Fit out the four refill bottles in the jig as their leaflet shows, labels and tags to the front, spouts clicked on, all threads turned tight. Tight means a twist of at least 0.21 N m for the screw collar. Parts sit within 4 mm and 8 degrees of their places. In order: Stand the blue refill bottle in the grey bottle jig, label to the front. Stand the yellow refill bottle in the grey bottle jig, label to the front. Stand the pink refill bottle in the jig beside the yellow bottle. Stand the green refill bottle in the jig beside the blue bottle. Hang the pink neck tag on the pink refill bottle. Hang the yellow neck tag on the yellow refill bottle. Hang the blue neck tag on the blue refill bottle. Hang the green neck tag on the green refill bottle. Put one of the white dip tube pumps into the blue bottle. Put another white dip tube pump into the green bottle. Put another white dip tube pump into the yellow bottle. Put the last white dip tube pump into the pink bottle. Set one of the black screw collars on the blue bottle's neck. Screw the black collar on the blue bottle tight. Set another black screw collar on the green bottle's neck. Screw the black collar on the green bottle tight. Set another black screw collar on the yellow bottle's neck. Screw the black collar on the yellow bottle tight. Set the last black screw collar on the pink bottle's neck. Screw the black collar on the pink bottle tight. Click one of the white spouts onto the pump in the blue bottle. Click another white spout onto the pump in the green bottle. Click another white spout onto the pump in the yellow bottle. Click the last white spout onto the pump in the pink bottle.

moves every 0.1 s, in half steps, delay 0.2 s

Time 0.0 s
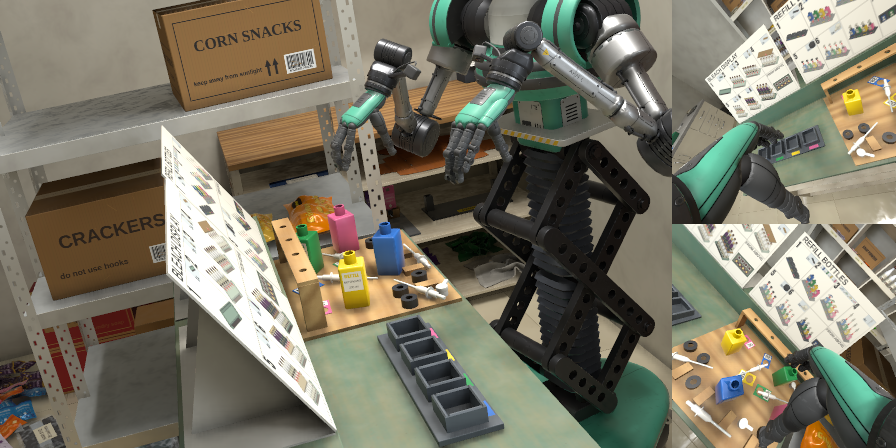C520 R494615656500600500411500454096t515488623i521606624m504606625r487607622l472604602e524625728 L541605580501600500589499545096t515512623i521394624m504394625r487393622l472396602e627612588

hold
R500498500
L500498500
Re497504497 Le497504497
R500498500e463490515
Re438476529
Re429468532 Le490508491
R500498500e439470526 Le489510489
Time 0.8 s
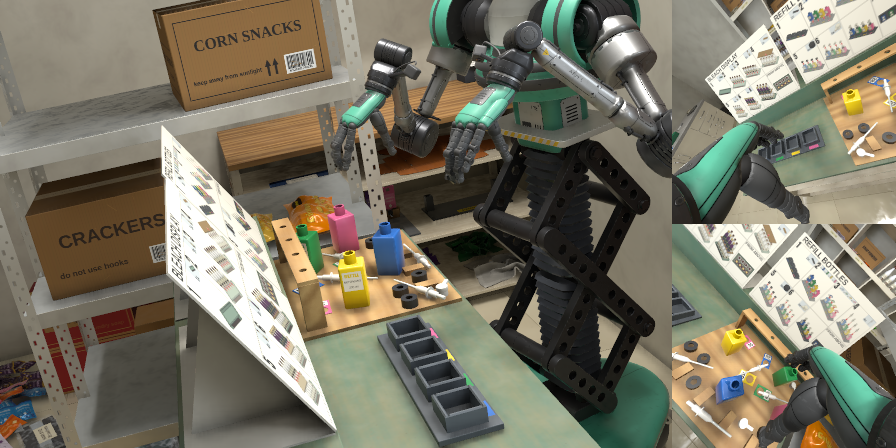C520 R494615655500600500411500454096t515488623i521606624m504606625r487607622l472604602e518623730 L541605580501600500589499545096t515512623i521394624m504394625r487393622l472396602e625613587

Re445472519 Le489510487
R502496499e450474515 Le487510488
Re454476514 Le486512486
Re457478511 Le483514485
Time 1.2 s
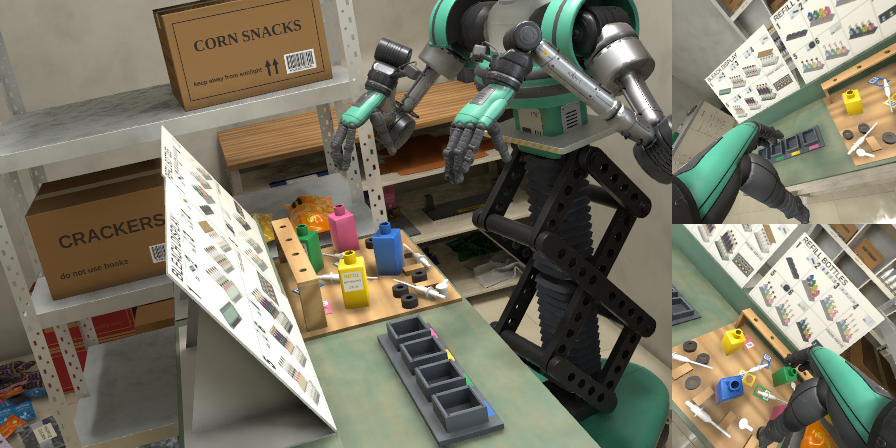C520 R494615656500600501411500455096t515488623i521606624m504606625r487607622l472604602e507617735 L541605580501600500589499545096t515512623i521394624m504394625r487393622l472396602e623615585

R500500500
hold
hold
hold
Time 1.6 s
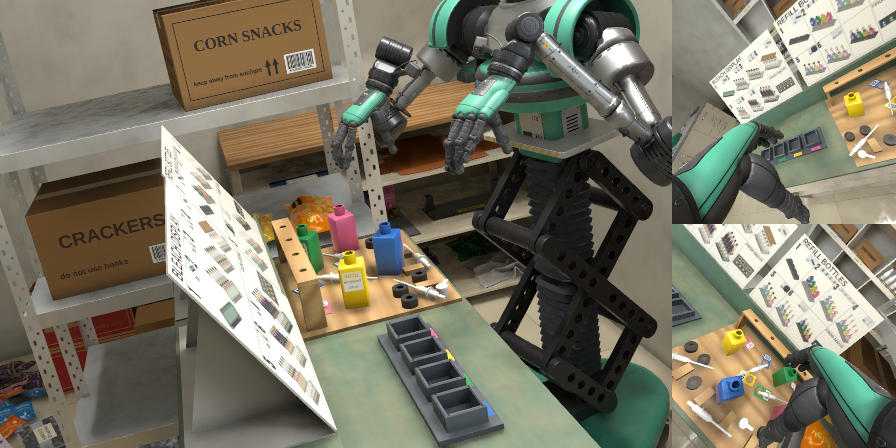C520 R495615656500600501411500454096t515488623i521606624m504606625r487607622l472604602e506616735 L541604580501600500589499545096t515512623i521394624m504394625r487393622l472396602e623615585

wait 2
Rr500499500
Ri501500500m501500500r500482501l500495503
Ri502500500r501452490l503467506
Ri502500500m502500500r502437461l507440489
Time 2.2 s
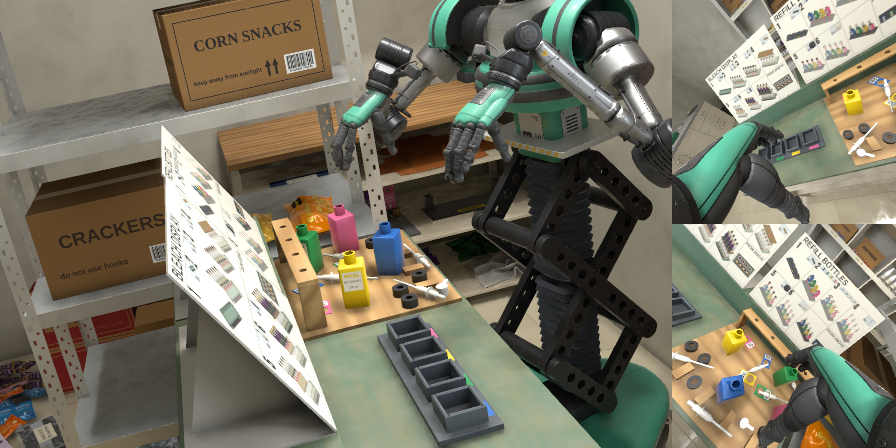C520 R495615656500600501411500454096t515488623i521606624m504606625r487606622l472604602e506616735 L541604580501600500589499545096t515512623i521394624m504394625r487393622l472396602e623615585

Rr502456449l507442460
Rr501482459l502470454
Rr501497483l500494469
Rr501500496l501501489
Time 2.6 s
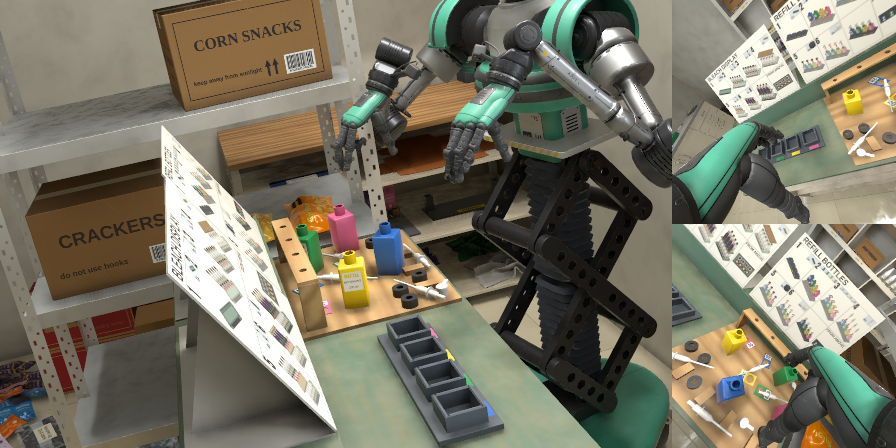C520 R495615656500600501411500454096t515488623i523606624m506606625r489541579l478538580e506617735 L541604580501600500589499545096t515512623i521394624m504394625r487393622l472396602e623615585

R498500501t500502501i501495501m500498500r500500496l501500496 L501500502
R495504504t500507501i501489501m500492500 L503502512505502502500e511500500
R488508509t500511501i500486501m500488500r500500497 L503504525513506506500e522498502
R478514520t500512501i500488500m500488500 L501504540526510511500e531502507
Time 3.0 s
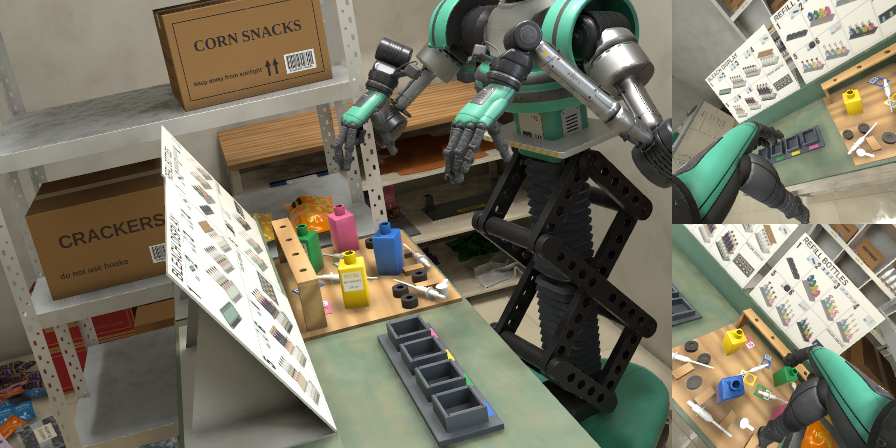C520 R495615656500600500411500454096t515490624i524600625m506604625r490540567l479539560e506617735 L541605581500600501590499544096t515512623i521394624m504394625r487393622l472396602e624615585

R465520527501500502500t500512500i500489500m500488500 L496504555536516516500e523518521
R459524531t500512500i500489500m500488500 L494510571548520518500
R461524531t500512500i500495500m500488500 L496518583555524519500
R467520526t500505500i500496500m500495500 L498526593561524519500
